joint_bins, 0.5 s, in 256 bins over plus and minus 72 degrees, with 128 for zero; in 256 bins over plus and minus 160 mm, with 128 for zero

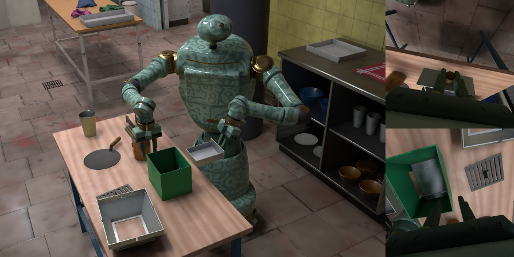R joints 99 21 -76 62 121 -121 42, 653 -163 175, 1 0 -100, 64 -77 0, 40. L joints 69 44 -62 127 90 -99 55, 479 107 122, 28 -34 -90, 76 65 0, 19. Torso joints 198. Base. Camera 2004 423 1111, -84 -24 -49, -26 97 -4

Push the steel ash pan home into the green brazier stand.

120 127 128 127 118 137 123 93 112 125 123 125 102 138 129 0 128 128 128 128
